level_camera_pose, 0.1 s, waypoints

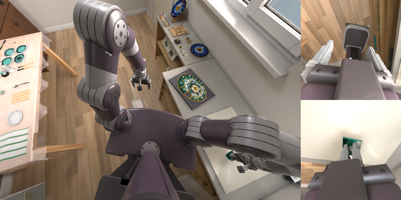R 540 743 -107, 0 100 -1, 63 0 -78, 12. L -60 621 346, 0 100 0, 99 0 -17, 94. Base. Camera 1586, 0 93 36, 100 0 0
R635686223500600499563500422012 L485655336500600500599500483094 B500500500

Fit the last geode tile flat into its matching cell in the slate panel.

R623686250499600500591501458000
